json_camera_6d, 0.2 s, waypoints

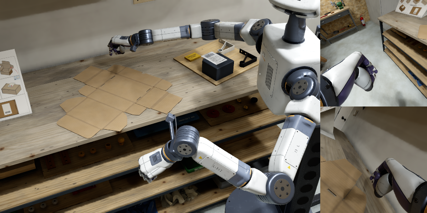R -252 -275 2062, -47 59 66, -82 -56 -10, 0, tips 21 44 80, 17 48 124, 7 43 74, -10 40 66, -22 38 60. L -32 213 1313, -2 52 85, 96 -22 16, 0, tips 21 -44 80, 17 -48 125, 6 -43 74, -10 -40 66, -22 -39 60. Base. Camera 1121, -3 -79 -61
{"right": {"position": [-0.252, -0.275, 2.062], "rotation": [-0.310, 0.588, -0.747, -0.824, -0.558, -0.097], "gripper": 0.000, "thumb": [0.021, 0.044, 0.080], "index": [0.017, 0.048, 0.124], "middle": [0.007, 0.043, 0.074], "ring": [-0.010, 0.040, 0.066], "little": [-0.022, 0.038, 0.060]}, "left": {"position": [-0.032, 0.213, 1.313], "rotation": [-0.269, -0.826, 0.495, 0.963, -0.219, 0.158], "gripper": 0.000, "thumb": [0.021, -0.044, 0.080], "index": [0.017, -0.048, 0.125], "middle": [0.006, -0.043, 0.074], "ring": [-0.010, -0.040, 0.066], "little": [-0.022, -0.039, 0.060]}, "base": [0.000, 0.000, 0.000]}

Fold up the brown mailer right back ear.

{"right": {"position": [-0.255, -0.273, 2.067], "rotation": [-0.311, 0.588, -0.746, -0.824, -0.558, -0.097], "gripper": 0.000, "thumb": [0.021, 0.044, 0.080], "index": [0.017, 0.048, 0.124], "middle": [0.007, 0.043, 0.074], "ring": [-0.010, 0.040, 0.066], "little": [-0.022, 0.038, 0.060]}, "left": {"position": [-0.058, 0.199, 1.360], "rotation": [-0.231, -0.837, 0.496, 0.973, -0.184, 0.142], "gripper": 0.000, "thumb": [0.021, -0.045, 0.081], "index": [0.018, -0.048, 0.125], "middle": [0.007, -0.044, 0.075], "ring": [-0.010, -0.040, 0.066], "little": [-0.022, -0.039, 0.060]}, "base": [0.000, 0.000, 0.000]}
